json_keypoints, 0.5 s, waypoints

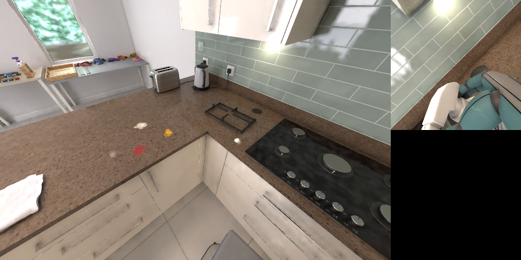R 467 -403 262, 71 69 -14, 65 -72 -24, 47, tips 12 7 104, 17 64 105, 4 71 105. Base. Head 43 43. Camera 1 214 620, 54 50 -68, 68 -73 0
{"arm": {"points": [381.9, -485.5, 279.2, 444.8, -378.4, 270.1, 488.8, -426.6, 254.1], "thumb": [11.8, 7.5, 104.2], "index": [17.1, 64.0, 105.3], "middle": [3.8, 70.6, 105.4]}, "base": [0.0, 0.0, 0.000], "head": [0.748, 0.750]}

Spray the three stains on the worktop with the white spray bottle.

{"arm": {"points": [381.9, -485.4, 279.9, 449.7, -383.6, 268.7, 483.9, -421.2, 256.4], "thumb": [13.5, 18.4, 103.3], "index": [17.7, 58.4, 104.8], "middle": [3.6, 65.7, 104.8]}, "base": [2.0, 5.1, -0.002], "head": [0.746, 0.750]}
